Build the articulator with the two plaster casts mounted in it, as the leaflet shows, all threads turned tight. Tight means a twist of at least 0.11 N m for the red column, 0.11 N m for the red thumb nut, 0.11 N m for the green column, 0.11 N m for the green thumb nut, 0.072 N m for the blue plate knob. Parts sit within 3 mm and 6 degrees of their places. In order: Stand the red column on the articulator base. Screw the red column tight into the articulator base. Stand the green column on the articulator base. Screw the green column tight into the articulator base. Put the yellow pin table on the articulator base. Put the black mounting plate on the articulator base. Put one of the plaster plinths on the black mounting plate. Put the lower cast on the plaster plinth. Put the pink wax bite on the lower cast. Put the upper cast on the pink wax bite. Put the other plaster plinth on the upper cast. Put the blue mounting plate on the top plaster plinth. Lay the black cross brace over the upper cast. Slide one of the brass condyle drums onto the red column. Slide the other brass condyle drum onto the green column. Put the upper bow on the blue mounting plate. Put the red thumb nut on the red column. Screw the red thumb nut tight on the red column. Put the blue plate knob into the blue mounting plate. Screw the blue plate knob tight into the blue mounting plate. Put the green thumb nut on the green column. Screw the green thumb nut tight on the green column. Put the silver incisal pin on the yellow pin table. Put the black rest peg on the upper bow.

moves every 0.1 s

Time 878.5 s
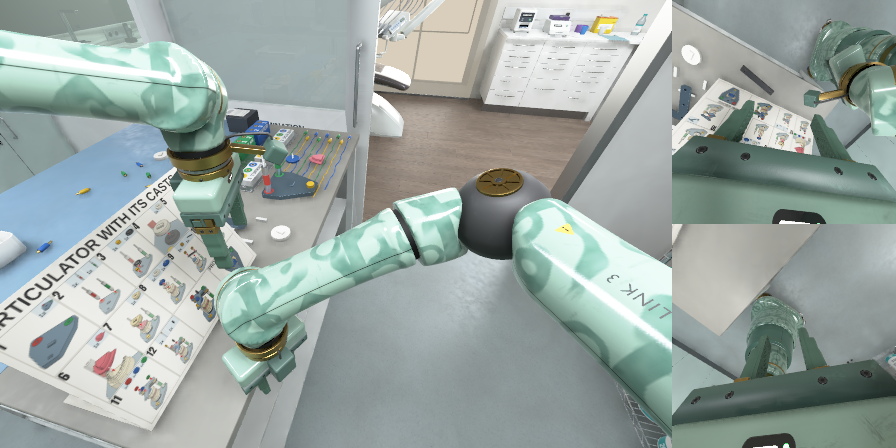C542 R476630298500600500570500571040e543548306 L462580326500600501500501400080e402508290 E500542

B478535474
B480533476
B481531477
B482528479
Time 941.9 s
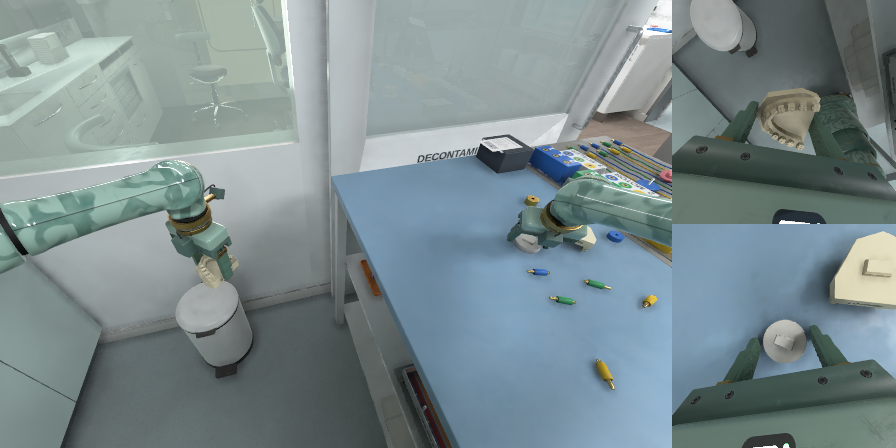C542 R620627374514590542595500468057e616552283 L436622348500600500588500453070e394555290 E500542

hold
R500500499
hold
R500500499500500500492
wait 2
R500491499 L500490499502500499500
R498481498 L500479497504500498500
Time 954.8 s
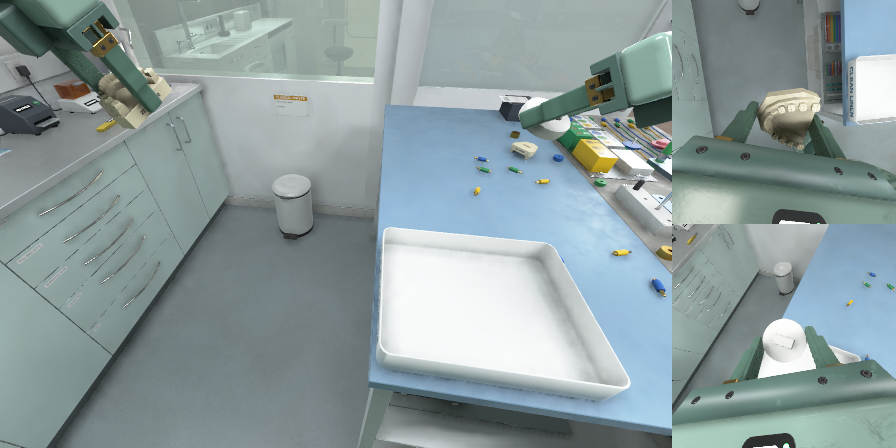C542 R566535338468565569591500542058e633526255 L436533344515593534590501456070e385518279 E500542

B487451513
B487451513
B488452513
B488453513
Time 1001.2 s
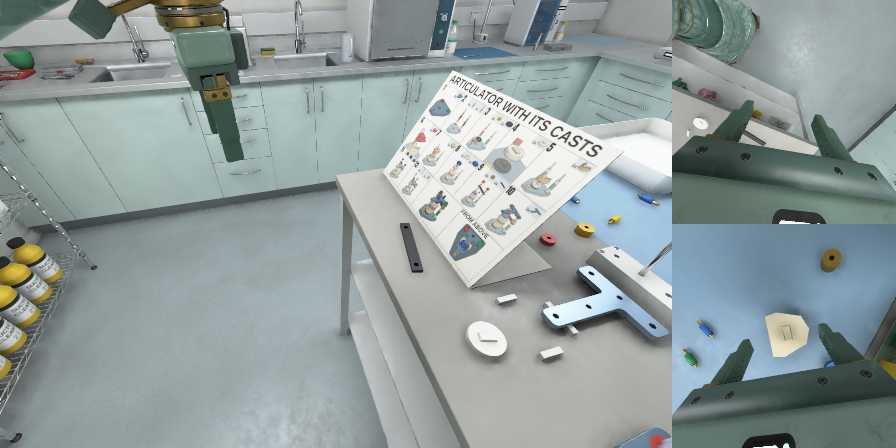C542 R713595265534590473437500422092e639542233 L465545338500600500453500588082e412516296 E500542

R501506496
R502514493
R502521494
R501525497
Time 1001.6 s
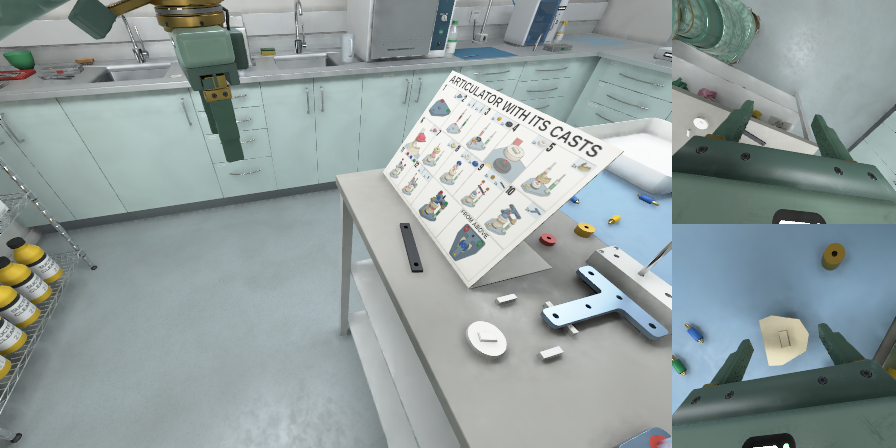C542 R714602263534590472437500422092e639543232 L465545338500600500453500588082e412516296 E500542

R500520499
R500513499
R500506500
hold
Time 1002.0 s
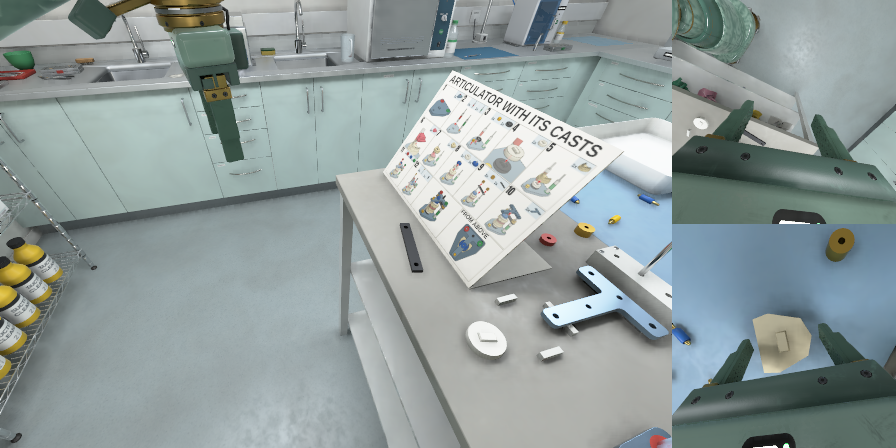C542 R714607263534590472437500422092e639544234 L465545338500600500453500588082e412516296 E500542

hold
R499499499500500501472
hold
hold
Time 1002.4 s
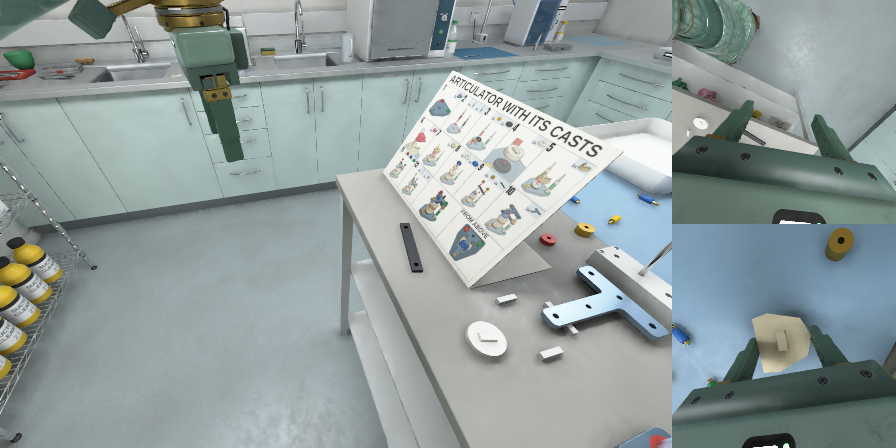C542 R714607263534590472437500422069e639543234 L465545338500600500453500588082e412516296 E500542

hold
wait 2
R499491500500499500490
R496482502500497501500
R481474509501492505500
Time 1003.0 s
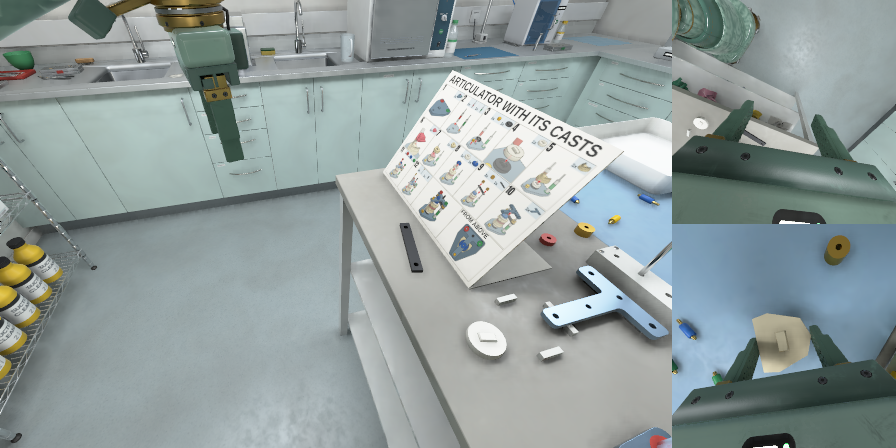C542 R712602264533591474440499420069e639543232 L465545338500600500453500588082e412516296 E500542

R465469516501486508500
R455468519501482509500e498509475
R450470522502479510500
R448473523503477511500
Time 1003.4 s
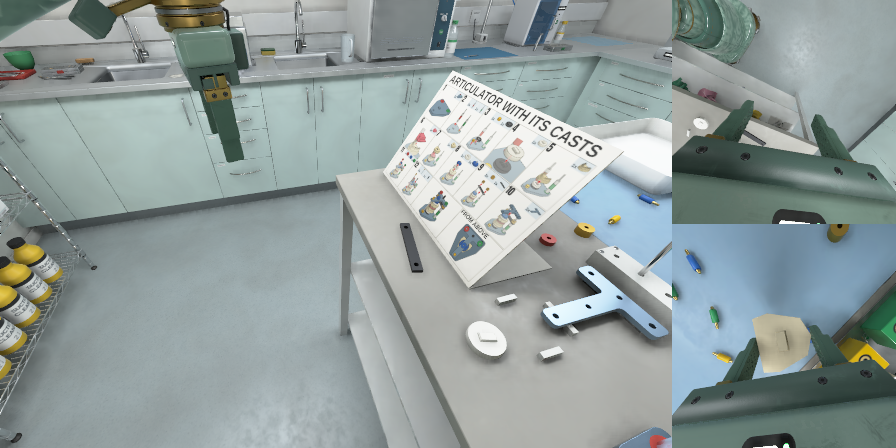C542 R692589273527595486467496406069e639546221 L465545338500600500453500588082e412516296 E500542

R447473523503475511500
R447472524504473510500
R446472525505471510500
R446472525507469509500e500500502
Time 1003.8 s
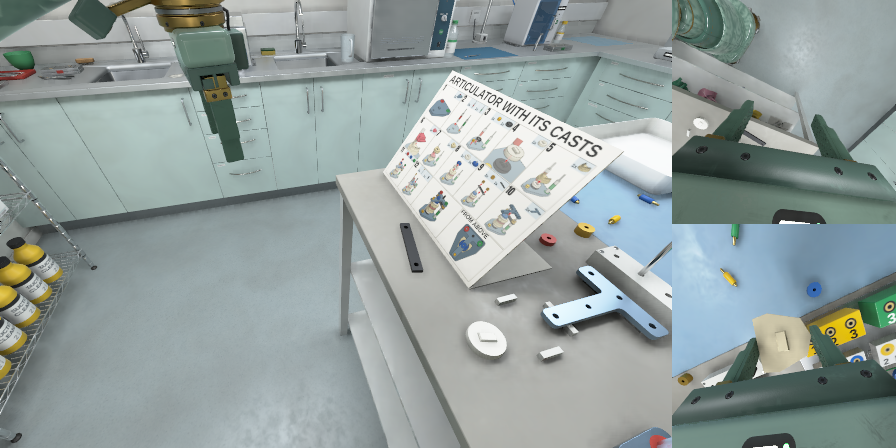C542 R670577284516599502508501400069e639546218 L465545338500600500453500588082e412516296 E500542

R446472525508468508500e500502503
R446472524509468507500e501499505
R447472524510468505500e501496507
R446471525511467503500e501495508
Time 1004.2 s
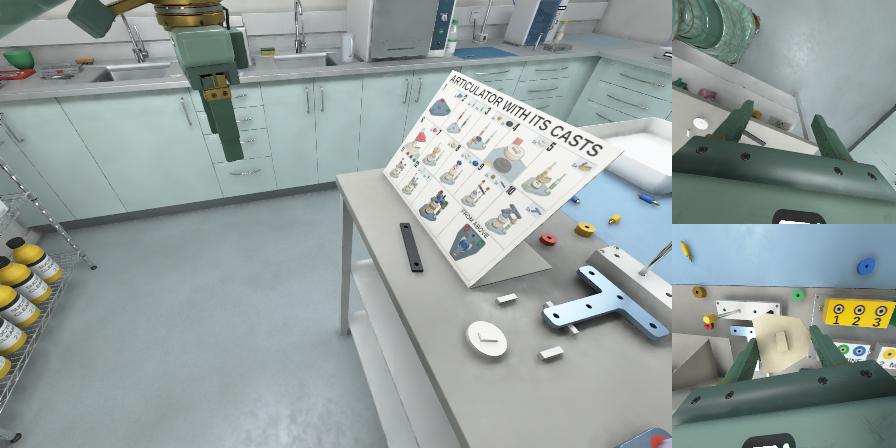C542 R647564295503598522554516417069e639546220 L465545338500600500453500588082e412515296 E500542

R445470525513467502500e500495511
R446471524513468501500e500495513
R446471524514469499500
R445470525516469498500
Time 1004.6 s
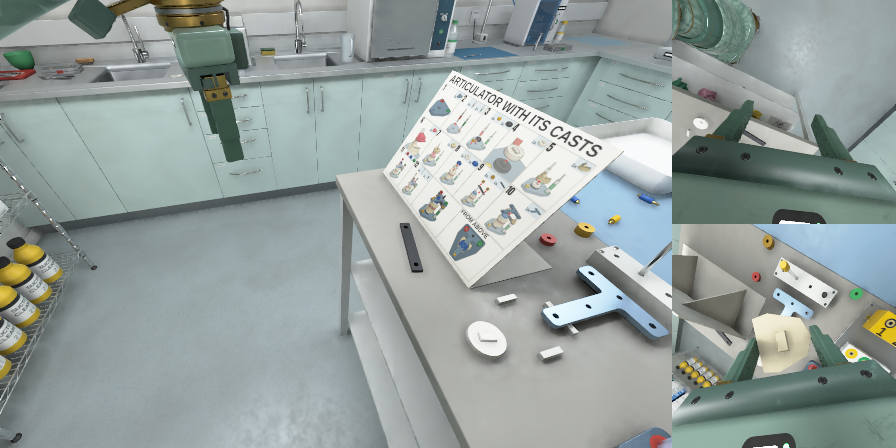C542 R624552306491591540585528456069e640543225 L465545338500600500453500588082e412516296 E500542

R447470524516471497500
R446469524517472495500
R446469524518474494500
R446469524517476493500
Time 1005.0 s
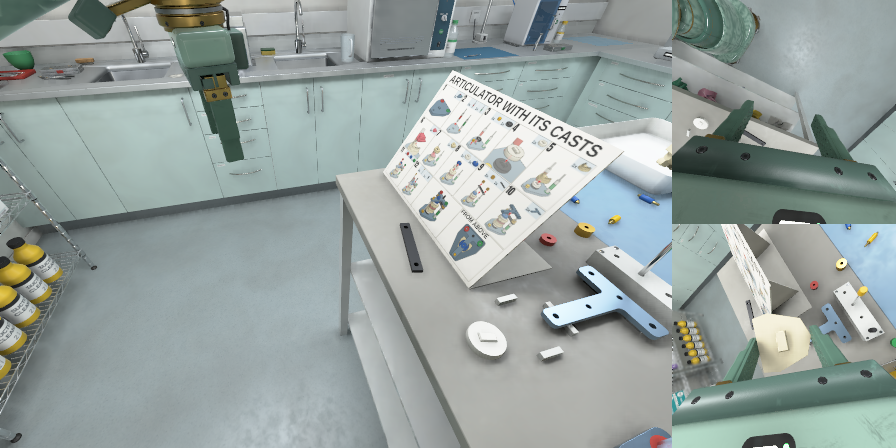C542 R601538317479581555597525500069e639537233 L465545338500600500453500588082e412516296 E500542

R446469523517477493500
R446469523517479493500e493476524
R449470523516482493500e491475525
R453472520514485493500e489476526
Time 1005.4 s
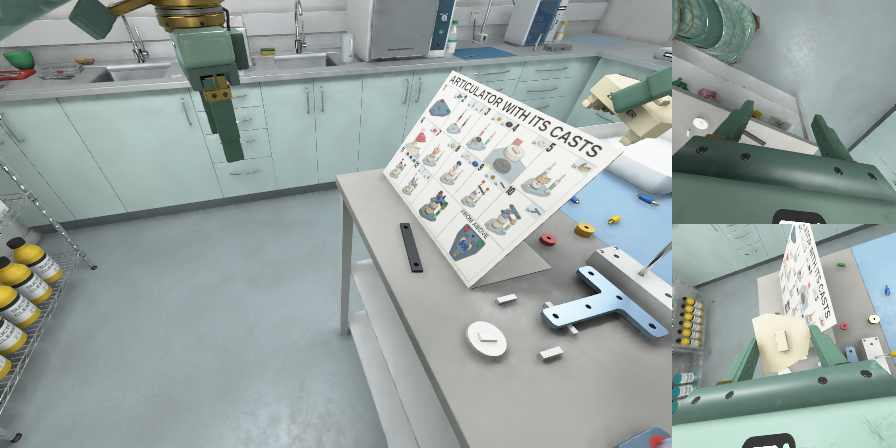C542 R579525327471570566594509532069e636526244 L465545338500600500453500588082e412516296 E500542

R459477517511489495500e488479524
R470483512508493497500
R482489507505495498500
R492495503
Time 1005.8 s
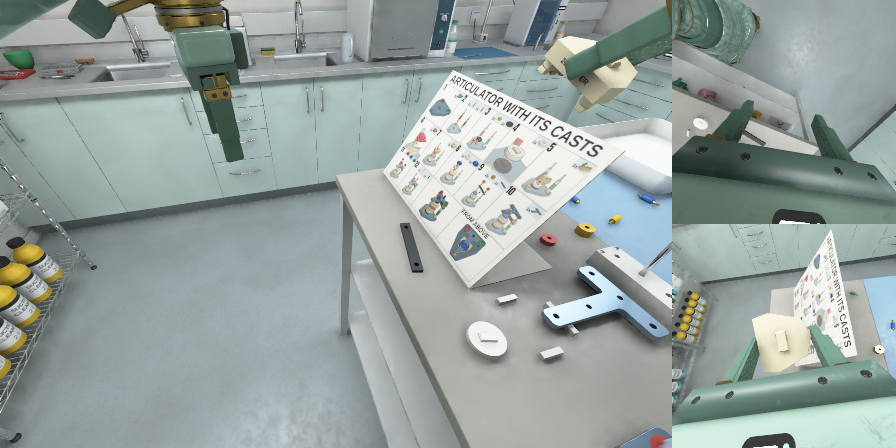C542 R568519332468565569591500542069e632519252 L465545338500600500453500588082e413515296 E500542

hold
hold
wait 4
R499499498
hold
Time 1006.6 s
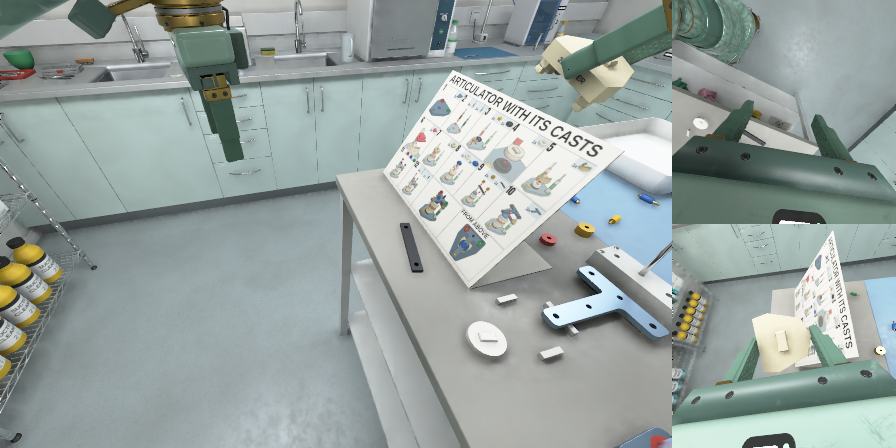C542 R567519331468564569591500542069e632519252 L465545338500600500453500588082e412516296 E500542

R500499499
hold
R500499499 L500499499
R500493498e500500503 L500493498e500493498
R500484498501500500500e499497507 L500484498e501485496
R499477498e498490507 L500477498501500500500e503479495
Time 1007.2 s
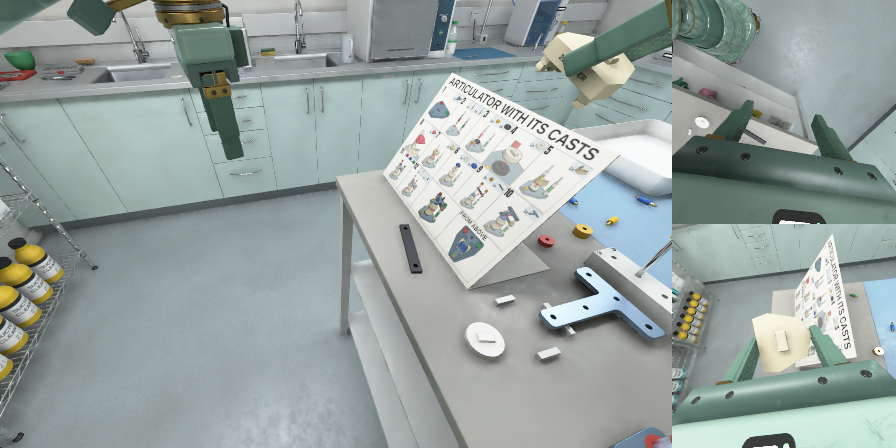C542 R567518332468564570591500542069e632521254 L465544339500600500453500588082e413515296 E500542

R499474498e497487507 L500475498e504477495
R500476499e496487507 L500477499e505478496
R500480501e497488506 L500480501e504480496
R500485502e498490504 L500486501e503485498
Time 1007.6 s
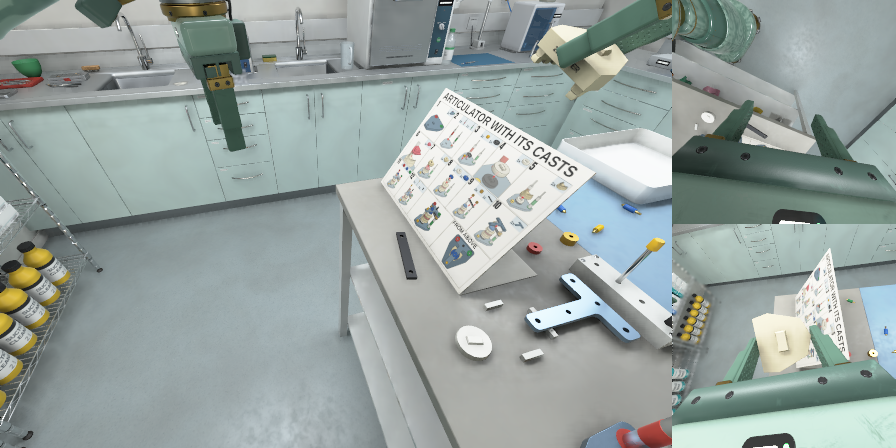C542 R567517336468564570591500542069e631525261 L465543342500600500453500588082e415515297 E500542

Re499497503 L499495501499500500500
R499499500
L500500500500500500500
hold
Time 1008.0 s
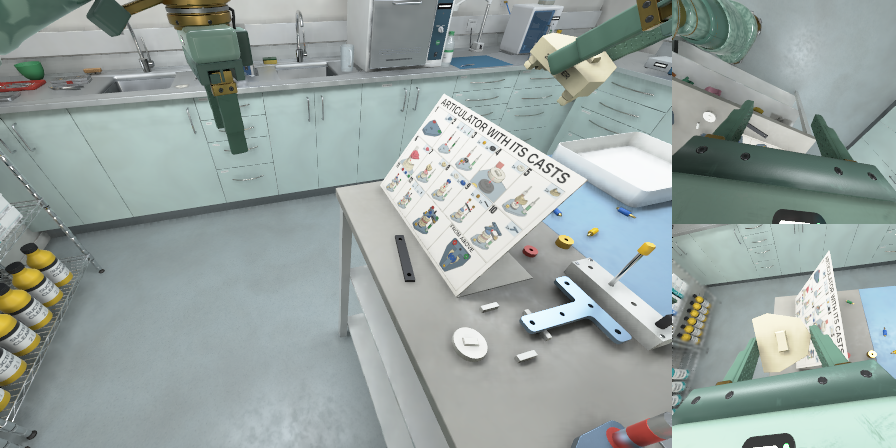C542 R567519337468564570591500542069e630527263 L465545343500600499453500588082e415516298 E500542

hold
hold
B499500495
B499499486
